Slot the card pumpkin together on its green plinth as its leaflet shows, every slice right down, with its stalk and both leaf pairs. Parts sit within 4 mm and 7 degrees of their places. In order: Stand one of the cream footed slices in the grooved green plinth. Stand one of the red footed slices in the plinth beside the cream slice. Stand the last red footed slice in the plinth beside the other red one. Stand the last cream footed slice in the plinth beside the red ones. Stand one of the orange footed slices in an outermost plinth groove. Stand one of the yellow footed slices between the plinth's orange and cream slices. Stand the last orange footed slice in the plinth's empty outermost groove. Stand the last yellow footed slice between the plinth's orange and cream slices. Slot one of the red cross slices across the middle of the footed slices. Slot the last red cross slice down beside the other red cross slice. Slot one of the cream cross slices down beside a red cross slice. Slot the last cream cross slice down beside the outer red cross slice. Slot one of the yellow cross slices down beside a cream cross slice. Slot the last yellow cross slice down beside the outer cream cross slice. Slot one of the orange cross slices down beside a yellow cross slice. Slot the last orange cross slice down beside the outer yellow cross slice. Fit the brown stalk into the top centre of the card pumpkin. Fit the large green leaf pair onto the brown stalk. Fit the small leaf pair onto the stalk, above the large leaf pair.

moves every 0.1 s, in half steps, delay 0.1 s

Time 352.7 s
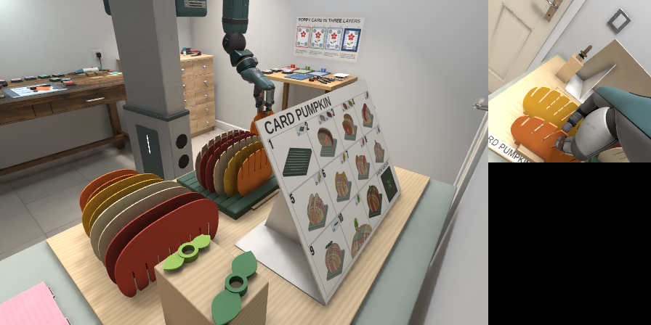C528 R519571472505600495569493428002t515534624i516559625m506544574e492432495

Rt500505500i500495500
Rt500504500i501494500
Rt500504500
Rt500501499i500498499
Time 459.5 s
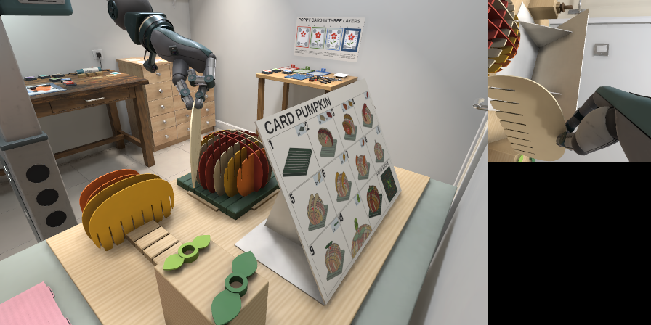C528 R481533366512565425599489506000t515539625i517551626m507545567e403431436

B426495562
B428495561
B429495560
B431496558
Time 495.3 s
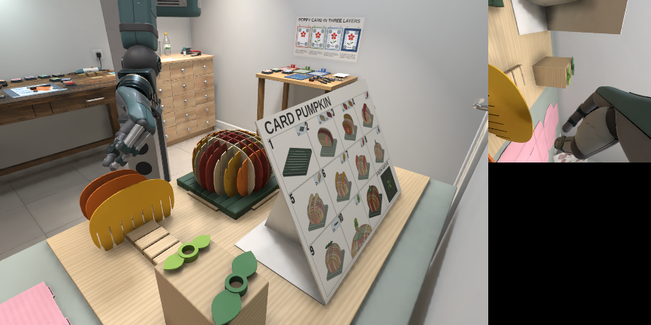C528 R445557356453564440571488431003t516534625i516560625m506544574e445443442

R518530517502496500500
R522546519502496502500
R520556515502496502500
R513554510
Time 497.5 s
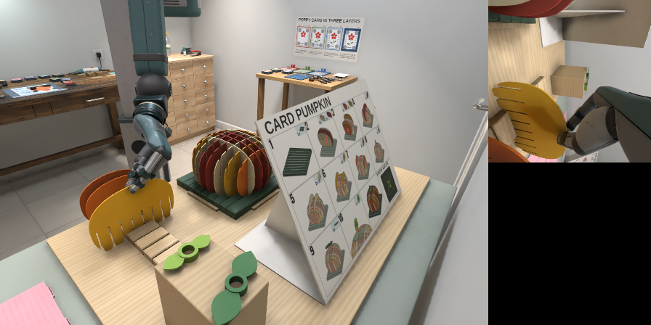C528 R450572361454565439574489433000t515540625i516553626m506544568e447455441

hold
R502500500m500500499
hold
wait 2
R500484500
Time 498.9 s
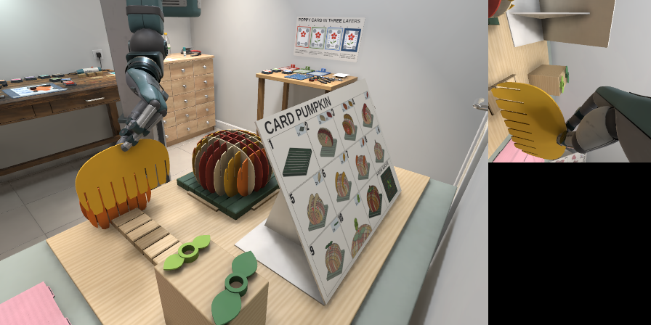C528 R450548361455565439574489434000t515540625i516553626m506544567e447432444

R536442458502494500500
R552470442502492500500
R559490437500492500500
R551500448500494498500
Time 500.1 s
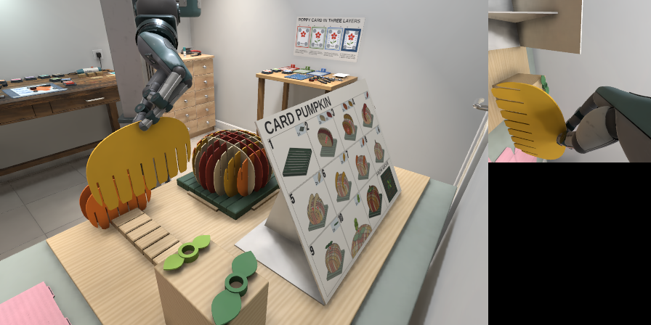C528 R466534345460566436578489439000t515540625i516553626m506544567e453429446

B487500511
B482500512
B477500513
B471500517
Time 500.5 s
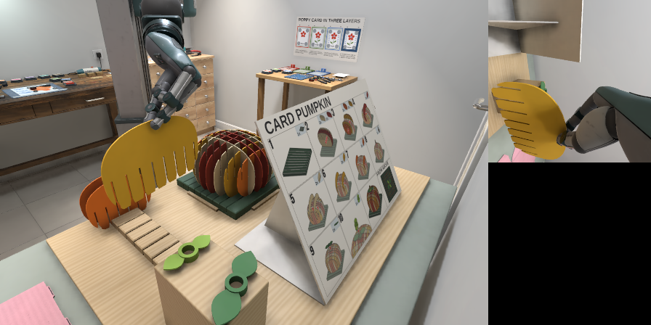C528 R469534346463566434582489443000t515540625i516553626m506544567e451430447

B466500520
R500500500 B462500525
B458500530
B453500535
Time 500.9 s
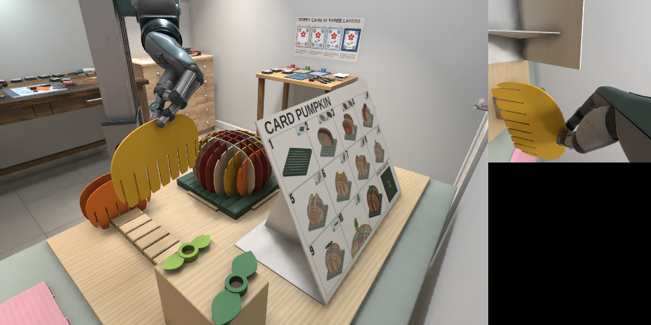C528 R471534348469566431586489450000t515540625i516553626m506544567e445430446

B449500541
B445499546
B442499550
R502500502 B439499554
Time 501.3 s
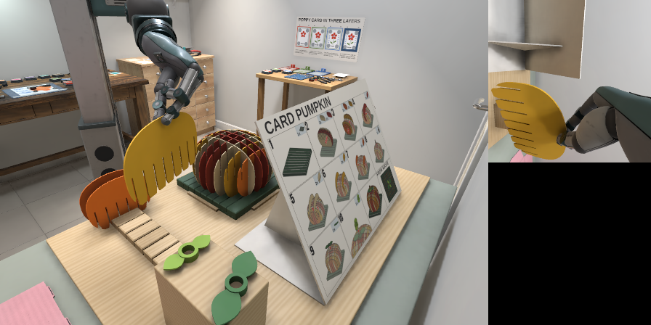C528 R472534351478566428592489462000t515540625i516553626m506544567e433430445

B436498558
B433497562
B431497564
B429497565
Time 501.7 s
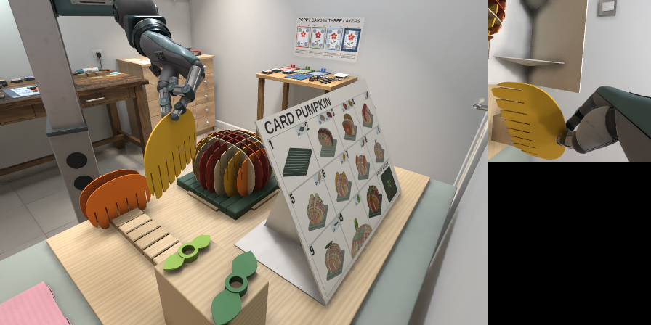C528 R474534356492566425597489480000t515540625i516553626m506544567e416429440

B428496567
B427496568
R502500500 B426496568
B425496568
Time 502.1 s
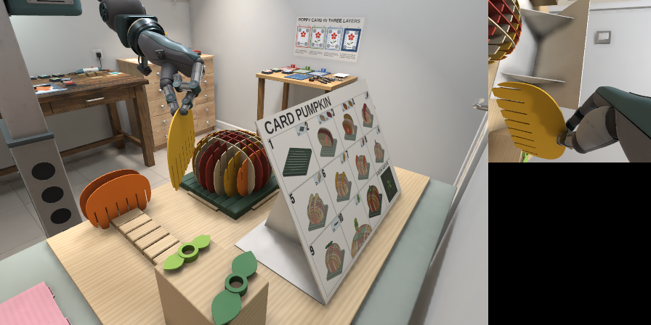C528 R475534361506566425599489498000t515540625i516553626m506544567e405429435

B426496568
B426495568
B427495567
R502500500498500500500 B428496564
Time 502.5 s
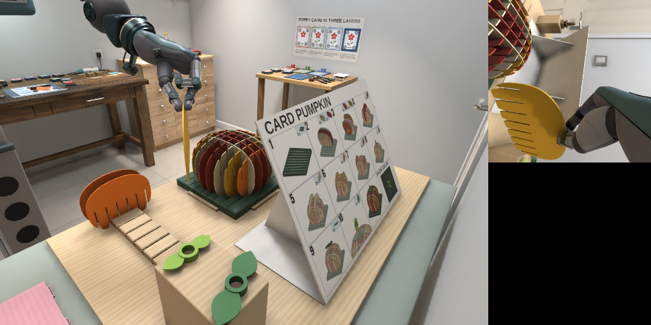C528 R476534369523566428597489521000t515540625i516553626m506544567e389430423

B430496562
R500502500500500500500 B432496562
B435496559
B437496556
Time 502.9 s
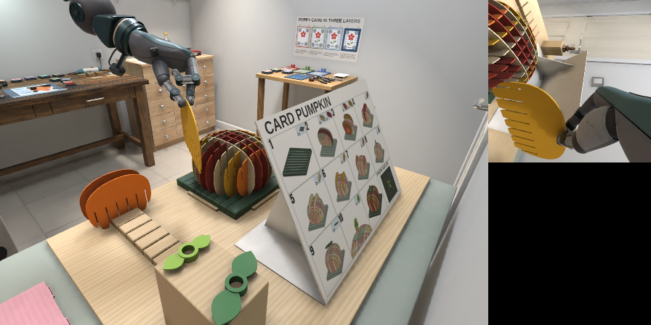C528 R475534373535565433592489537000t515540625i516553626m506544567e382430414

R502500500 B440496553
B444497549
B448497545
B452497543
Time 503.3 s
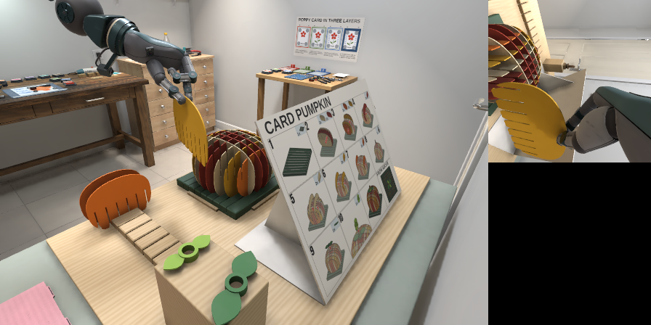C528 R473534378547565440584489553000t515540625i516553626m506544567e373430400

B456498539
R500500500 B460498534
B465498530
B470499526
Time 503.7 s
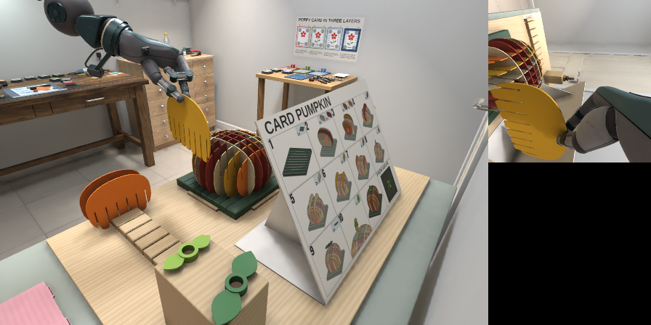C528 R472534382553565446578489562000t515540625i516553626m506544567e371430394

B475499519
R500500500 B480499516
R500500498 B486499512
B491499507
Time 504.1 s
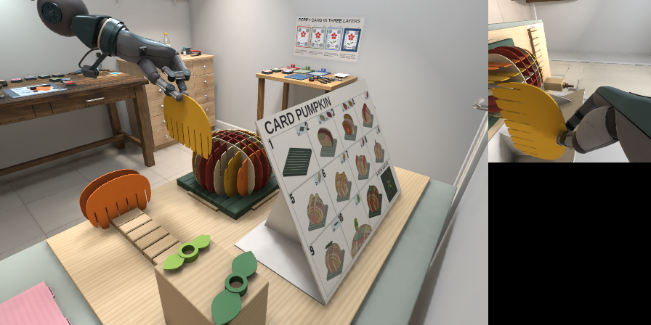C528 R471534383557565450573489567000t515540625i516553626m506544567e369430387

hold
hold
hold
hold
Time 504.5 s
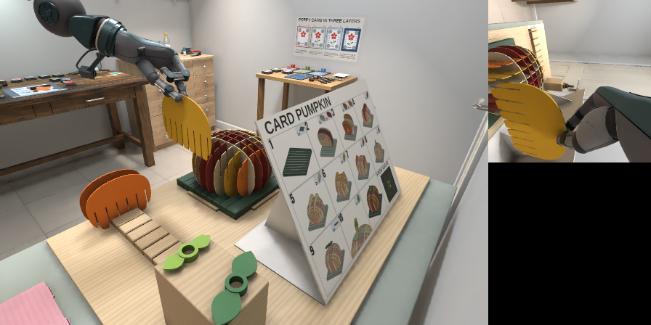C528 R471534382557565450573489568000t515540625i516553626m506544567e369430386

hold
hold
hold
hold
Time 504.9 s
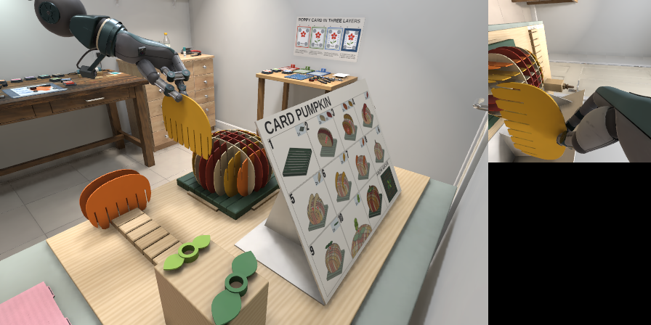C528 R471534383557565450573489568000t515540625i516553626m506544567e369430387

hold
hold
R516502514500498500500
R532502533498494500500
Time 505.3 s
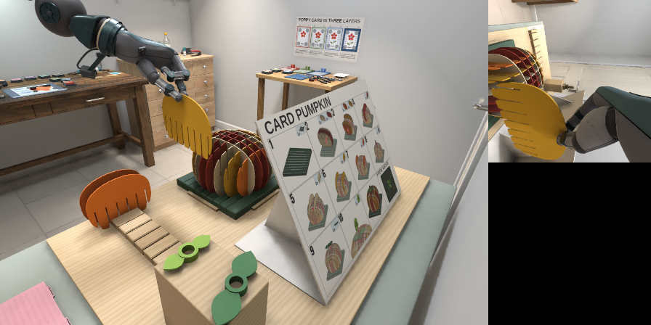C528 R471534383557565450572489568000t515540625i516553626m506544567e369430387

R548506549496490501500t502507498i501494499m500500499
R559506558496490501500
R548512549498492500500
R530516534498494500500
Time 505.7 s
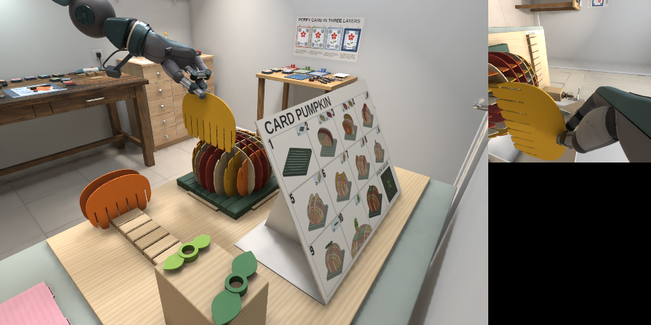C528 R483536394560564453568491573000t516540625i517552626m506544566e371440392

R513512520
hold
hold
hold
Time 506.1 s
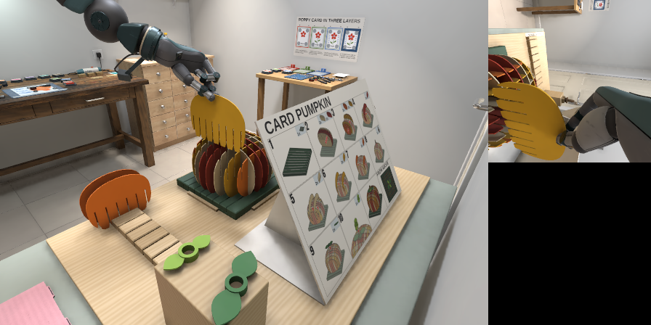C528 R485538397561564453566492574000t516540625i517552626m506544566e372443393

R502504502
R502508502500500502500
R502520500
R502530500
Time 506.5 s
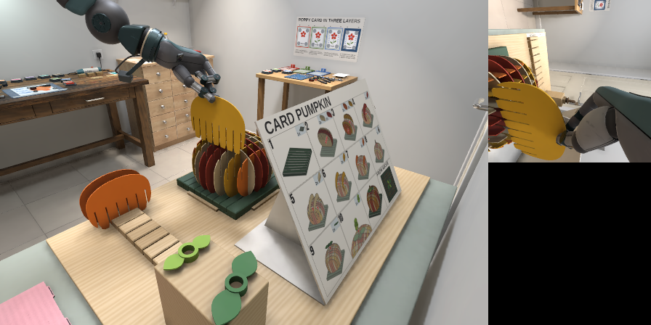C528 R485539397560565453566492574000t516540625i517552626m506544566e372444393

R500540500
R498546500
R498550500
R500550500
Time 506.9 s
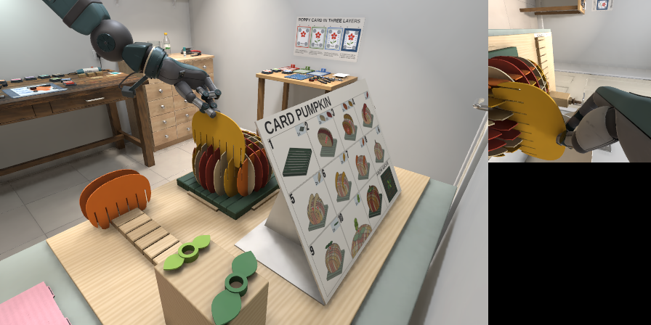C528 R485548397560565453566492574000t516540625i517552626m506544566e373451393

R500544500
R500536500
R500520502
hold
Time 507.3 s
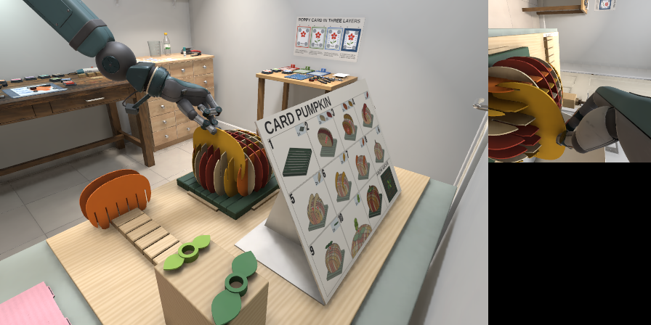C528 R485558397560565453567492574000t516540625i517552626m506544566e373461393

hold
R500500500
R500500500
R500502500
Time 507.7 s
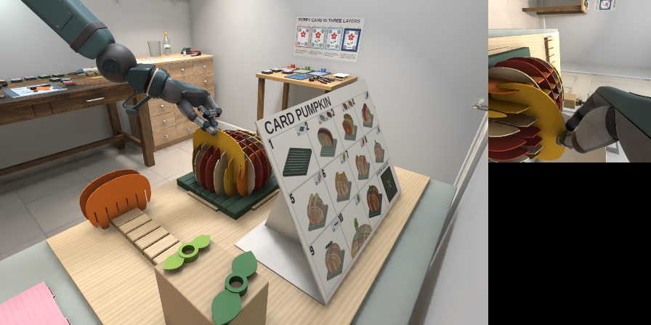C528 R485558397560565453566492574000t516540625i517552626m506544566e373462393

R500514500
R498528498
R498534498
R500530500
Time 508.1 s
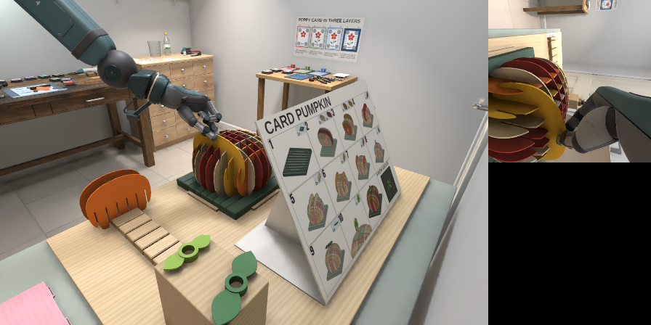C528 R485563397560565453567492574000t516540625i517552626m506544566e372467393

R500518500
hold
hold
hold
Rt500504499i500498499
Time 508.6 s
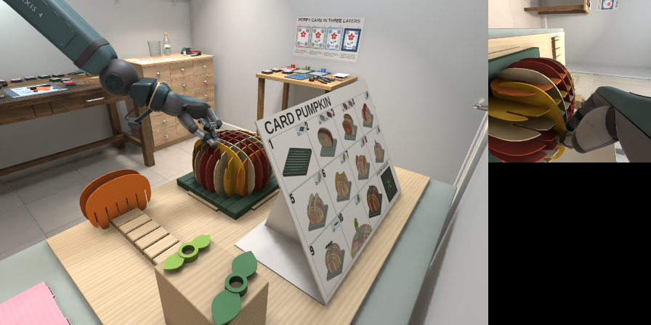C528 R485565397560565453567492574000t516540625i517552626m506544566e372470393

Rt500501500i500501500
Rt500498500i500502501
Rt500496500i499505501
Rt500495499i499508500m500500502
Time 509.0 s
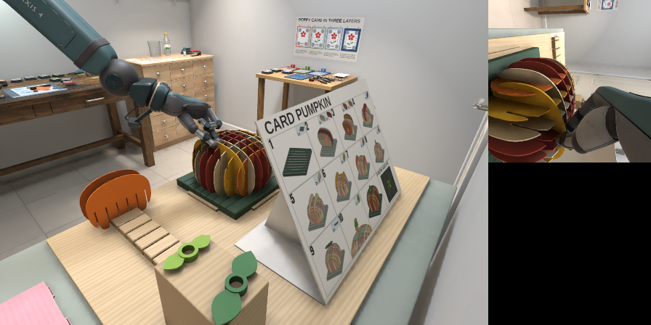C528 R485565397560565453567492574000t516538625i517553626m506544566e372470393

Rt500496499i499507499m500500505
Rt500500499m500500505
Ri500504499m500500505
R500492500t500501500m500500502
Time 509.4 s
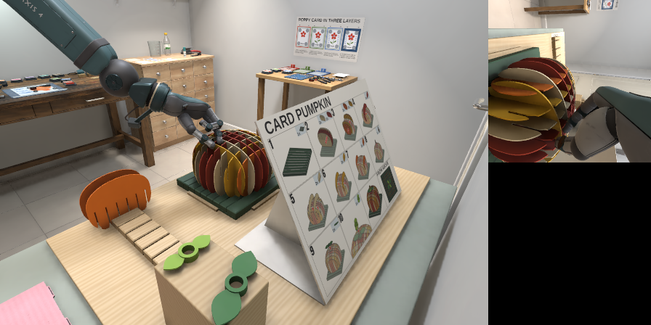C528 R485565397560565453567492574001t516535624i516559625m506544572e372470393

R500476500m500500502
R489470490t500502499i500499500
R470476470500504500500t500504499i500496500m500500498
R450486451500508500500m500500497
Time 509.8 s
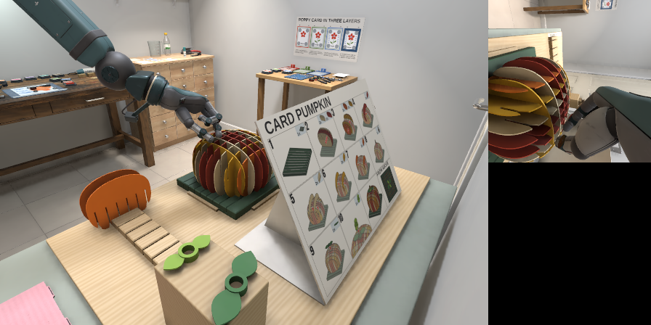C528 R483560395560564452567492574001t516536624i516560625m506544574e373464393

R438494437502510500500t500499500i500502500m500500501
R431498430502512500500t500496501i500502501
R427498426500512498500
R427498426500512498500
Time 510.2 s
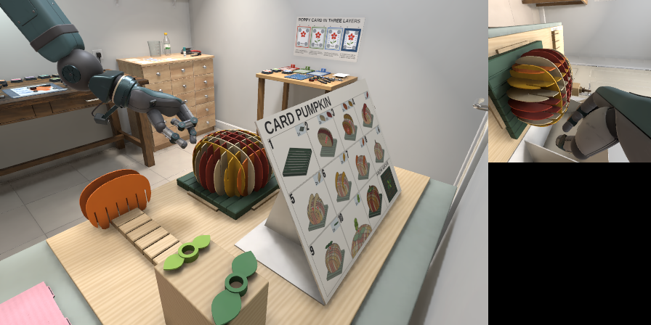C528 R468559380556564448573491568002t516535624i516560625m506544574e373449386

R427498426502514498500
R427498424502514500500
R427498424500514500500
R431496426500514498500
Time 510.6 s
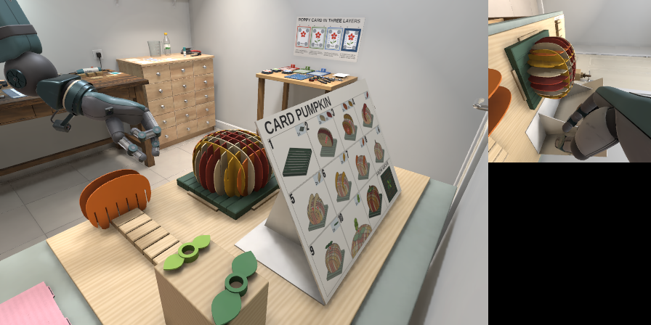C528 R454558366552565444578490561002t516534624i516560626m506544574e372444380

R433498428500516498500
R442498438500514498500
R454500451500510500500
R472500468500506500500
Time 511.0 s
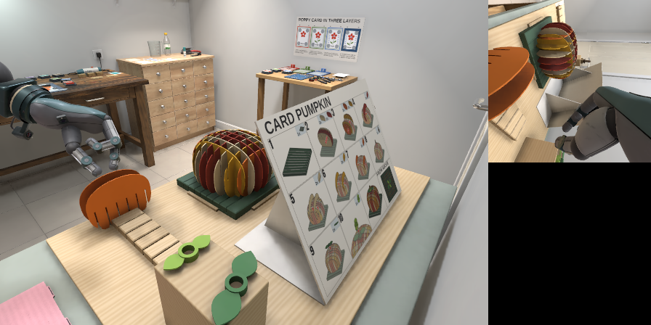C528 R441558353547564440584488553002t516534624i516560626m506544574e370440372

hold
R497500494
R498500498500500500500
R500498498
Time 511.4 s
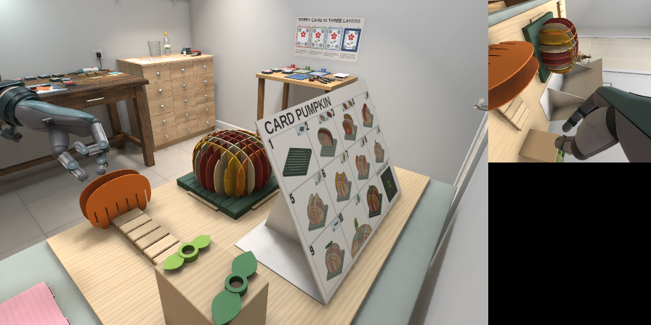C528 R438558350546564439585488551002t516534624i516560626m506544574e370439369

hold
hold
R500500498
R500498498500500500500
hold
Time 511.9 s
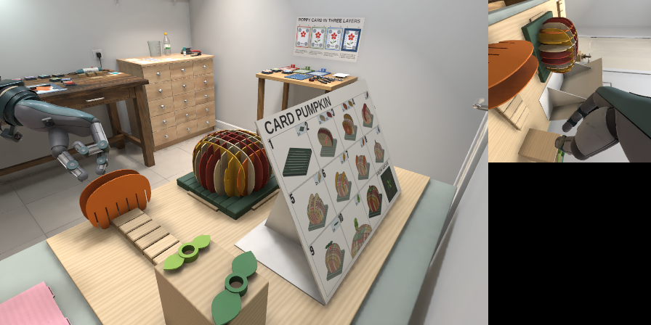C528 R438558349546564439585488551002t516534624i516560626m506544574e370439369

R500500500
hold
B500500500
B503500497
B507500493
B513500490
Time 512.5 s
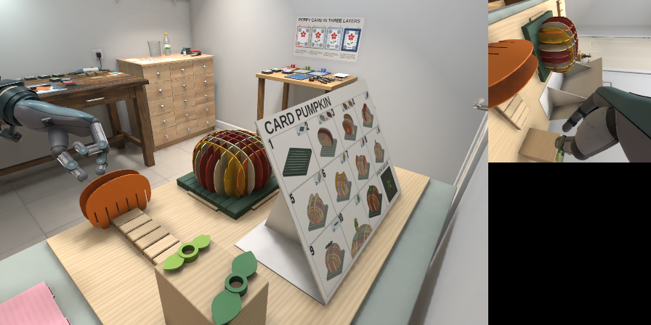C528 R438558349545564438586488550002t516534624i516560626m506544574e370439369

B519500488
B525500486
B530500483
B536500479
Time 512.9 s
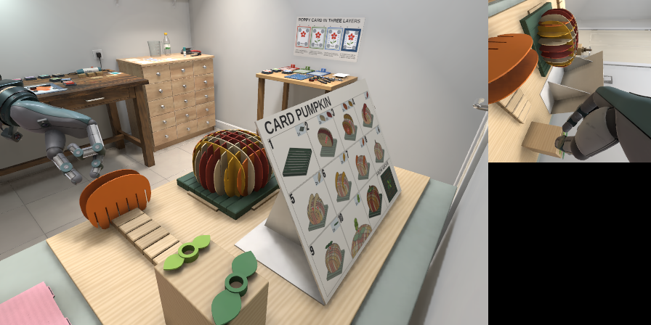C528 R437558347541564435589488544002t516534624i516560626m506544574e370439373

R500500500 B541500474
R500500500 B545500469
B549500463
B553499458
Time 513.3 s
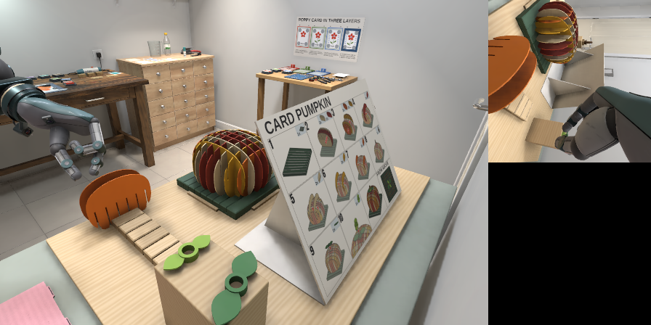C528 R436558350535564432592488536002t516534624i516560626m506544574e371439381

R500500500 B557499453
R500500500 B561499450
B564499446
B566498441
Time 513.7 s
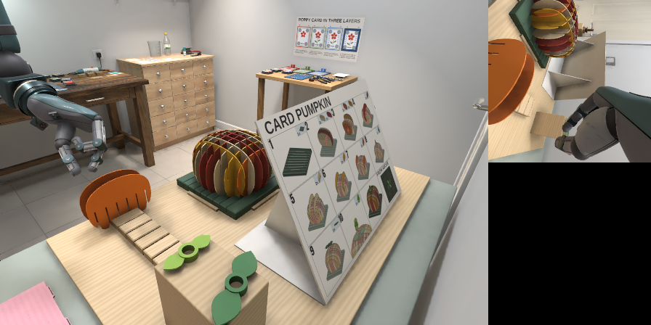C528 R434558353525564428597488523002t516534624i516560626m506544574e374439393

R500500500500500500500 B568497438
B571497436
B573497436
B574496434
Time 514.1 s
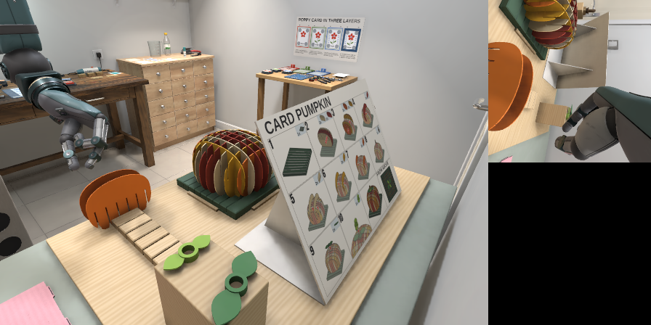C528 R432558357510564424599488502002t516534624i516560626m506544574e382439410

B573496433
B573496434
B574496435
B573496436
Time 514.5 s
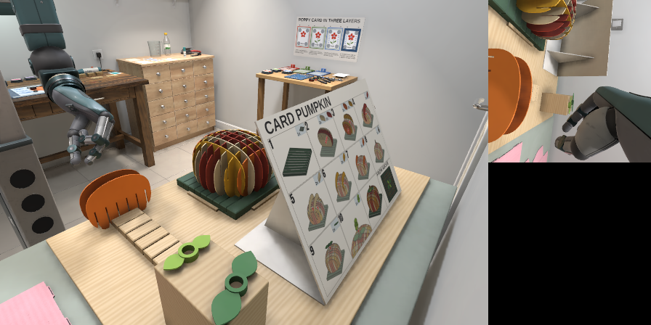C528 R430558361496564423598488485002t516534624i516560626m506544574e389439420

R500500500 B572496437
B570496438
B567496440
R500500498 B565496443
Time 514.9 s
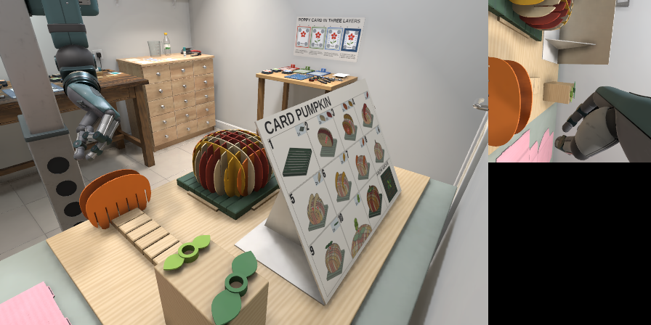C528 R429558365480564426593488464002t516534624i516560626m506544574e403439433

B562496446
B559497449
B555497453
B551497456
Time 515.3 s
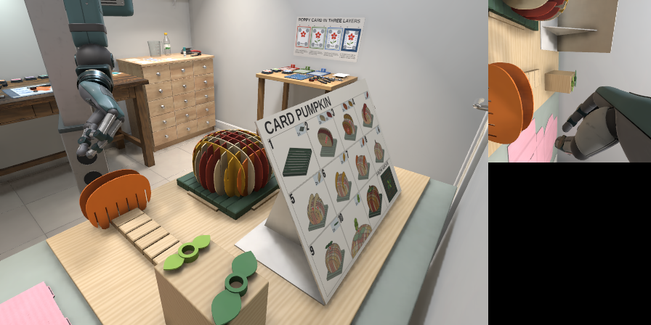C528 R429558368469564430586488451002t516534624i516560626m506544574e412439438

R500500500 B547498460
B543498465
B538498468
B532499472
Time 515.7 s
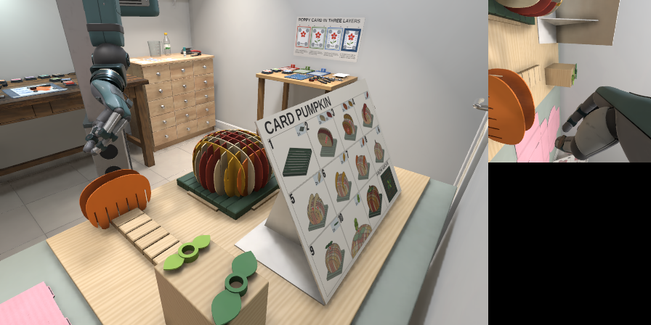C528 R430558371461564434580488441002t516534624i516560626m506544574e421439442

B527499478
B522499482
R500500500 B516499486
R502500500 B510499492
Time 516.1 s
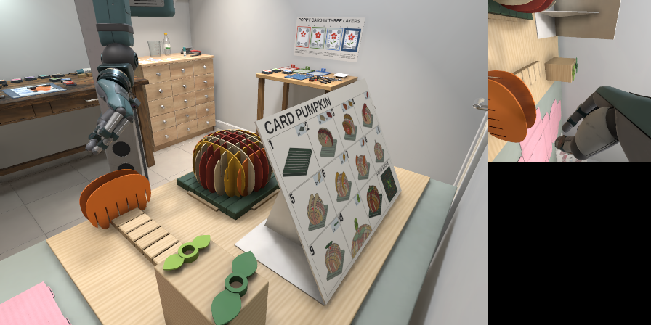C528 R430558373456564437575488435002t516534624i516560626m506544574e427439444

B504499495
hold
hold
hold
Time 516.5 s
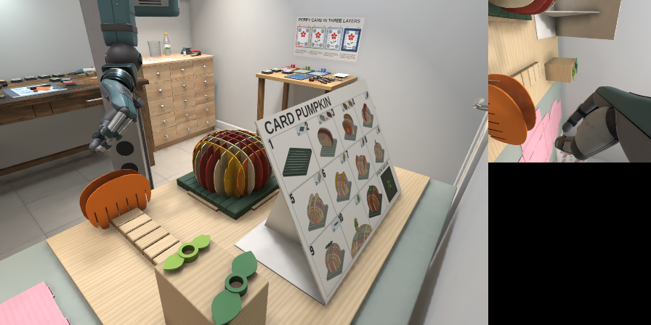C528 R431558373455564438574488434002t516534624i516560626m506544574e429439445

hold
hold
hold
hold
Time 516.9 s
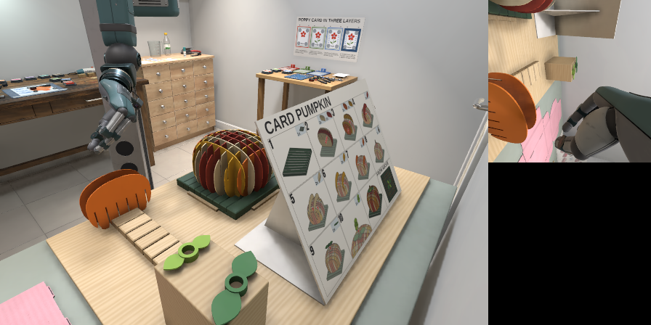C528 R430558373455564438574488434002t516534624i516560626m506544574e428439445

hold
R505518507 B500500500
R511538512502498500500
R513556512
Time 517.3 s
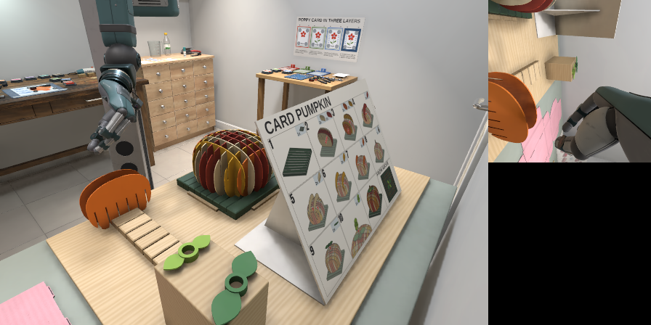C528 R431560374455565438574488434002t516534624i516560626m506544574e429442444

R511564512502498500500
R507558509
R503544504
R502524500
